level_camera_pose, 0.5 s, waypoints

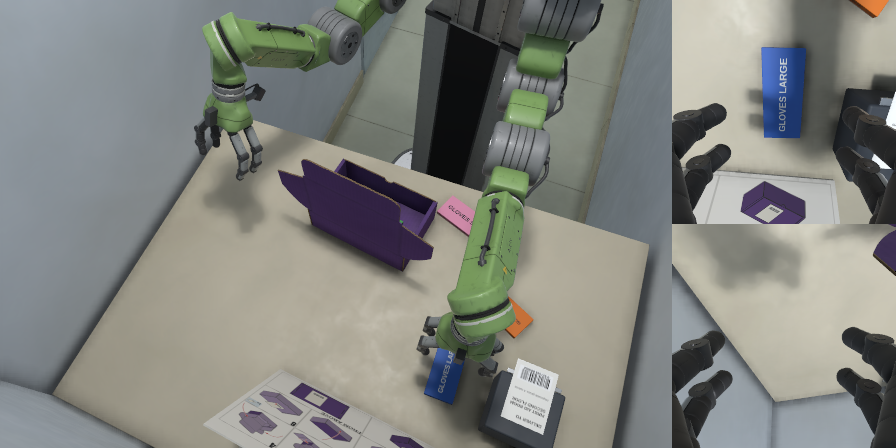R -283 850 605, -22 93 -29, 78 0 -62, 90, tips 18 -53 147, 18 53 147, -18 52 147, -18 -53 147. L 151 952 227, 0 100 0, 93 0 -37, 89, tips 19 53 146, 18 -52 146, -18 -53 146, -18 53 147. Base. Camera 1080, -6 88 46, 100 7 0
R429713401478593471578500438090t500500500i500500500m500500500r500500500 L538738307500600500593500463089t500500500i500500500m500500500r500500500 B500500500

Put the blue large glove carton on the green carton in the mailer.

R429713400478593472578500438090m500501500 L537739306500600500593500463089
